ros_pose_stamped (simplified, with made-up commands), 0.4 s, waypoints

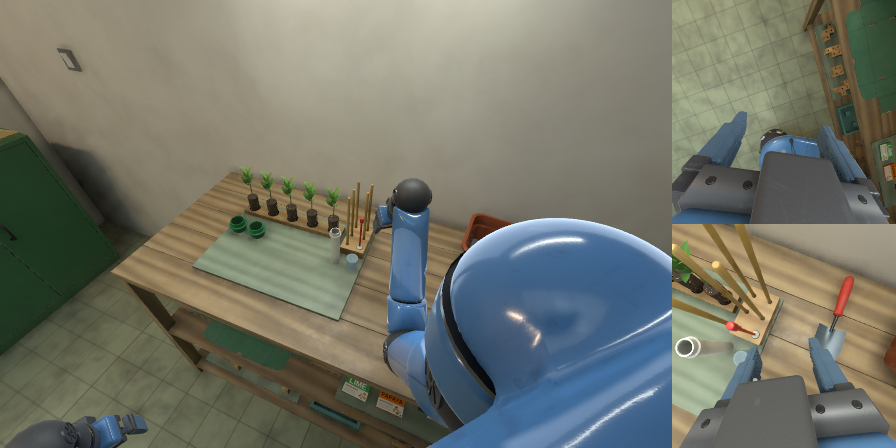R 465 -537 176, 42 -29 -86, -47 -88 6, 64. L 466 219 22, 26 0 -97, 0 -100 0, 94. Base. Camera 95 -52 737, 57 -46 -68, -62 -78 0
right_pose: {position: {x: 0.4651, y: -0.5366, z: 0.1759}, orientation: {x: 0.937, y: -0.228, z: 0.247, w: 0.092}}
right_gripper: {position: 0.0637}
left_pose: {position: {x: 0.4658, y: 0.2192, z: 0.0225}, orientation: {x: -0.991, y: 0.001, z: -0.131, w: 0.001}}
left_gripper: {position: 0.0940}
base: {forward: 0.0000, left: 0.0000, turn_left: 0.000}

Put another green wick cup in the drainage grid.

right_pose: {position: {x: 0.5714, y: -0.4319, z: 0.1889}, orientation: {x: 0.942, y: -0.212, z: 0.256, w: 0.054}}
left_pose: {position: {x: 0.4659, y: 0.2190, z: 0.0224}, orientation: {x: -0.991, y: 0.001, z: -0.131, w: 0.001}}
base: {forward: 0.0001, left: 0.0001, turn_left: 0.000}
